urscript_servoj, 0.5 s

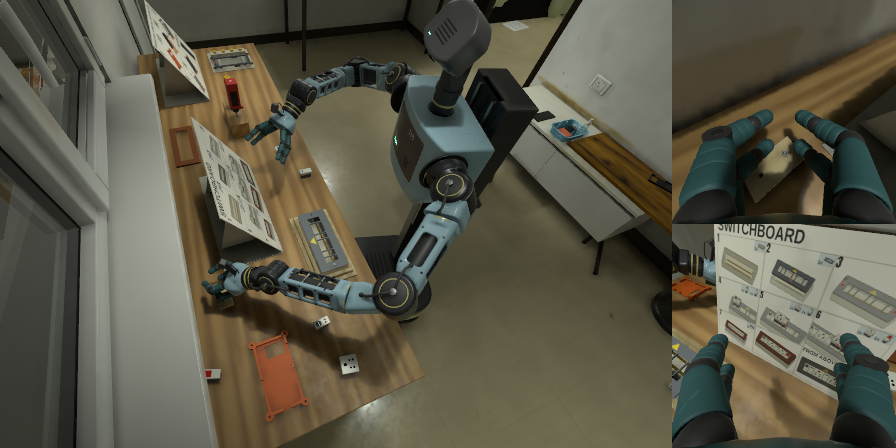R joints 32 64 -37 124 68 -43 92, 521 -140 199, 59 60 -53, 71 -70 0, 112, tips 19 -66 131, 19 66 131, -19 66 131, -19 -66 131. L joints 59 52 -78 80 49 -19 118, 680 254 68, 79 -28 -54, -34 -94 0, 22, tips 19 19 131, 19 -19 131, -19 -19 131, -19 19 131. Torso joints 636. Base. Camera 462 680 933, -15 -56 -81, -99 13 9
servoj([0.5598, 1.1087, -0.6402, 2.1583, 1.1941, -0.7476, 1.6096]) # right
rq_move(0) # right
set_thumb([0.019, -0.066, 0.131]) # right
set_index([0.019, 0.066, 0.131]) # right
set_middle([-0.019, 0.066, 0.131]) # right
set_ring([-0.019, -0.066, 0.131]) # right
servoj([1.0254, 0.9003, -1.3634, 1.3999, 0.8491, -0.3292, 2.0586]) # left
rq_move(205) # left
set_thumb([0.019, 0.019, 0.131]) # left
set_index([0.019, -0.019, 0.131]) # left
set_middle([-0.019, -0.019, 0.131]) # left
set_ring([-0.019, 0.019, 0.131]) # left
set_torso([0.636])
set_base([0.000, 0.000, 0.0000])

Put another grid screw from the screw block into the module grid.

set_middle([-0.019, 0.065, 0.132]) # right
set_ring([-0.019, -0.065, 0.132]) # right
servoj([0.9722, 0.8742, -1.3443, 1.3623, 0.7992, -0.2950, 2.0758]) # left
rq_move(230) # left
set_thumb([0.019, 0.014, 0.130]) # left
set_index([0.019, -0.010, 0.129]) # left
set_middle([-0.019, -0.010, 0.129]) # left
set_ring([-0.019, 0.010, 0.129]) # left
set_base([0.000, 0.000, -0.0001])
